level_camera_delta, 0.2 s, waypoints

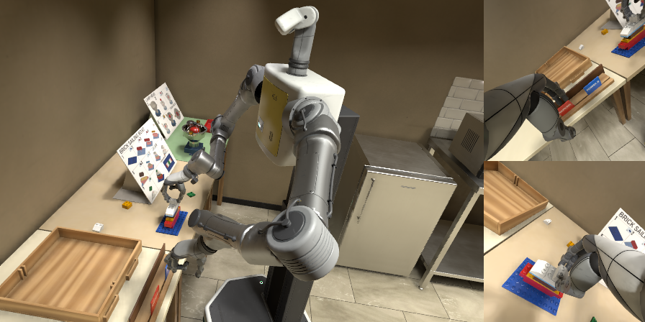R -204 833 1113, -1 100 1, -99 -1 13, 26, tips 15 28 134, 26 70 135, 7 70 135, -11 47 60. L -84 788 697, 0 100 0, 98 0 -22, 58, tips 12 -14 134, 25 -87 136, 6 -88 135, -11 -44 71. Base. Camera 951, 5 48 88, 99 -11 0

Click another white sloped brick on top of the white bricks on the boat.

R500502500500500500485t504530489i497485495m498485494r500500500 L500500500t500500500i500500500m500500501r500500499 B500500500
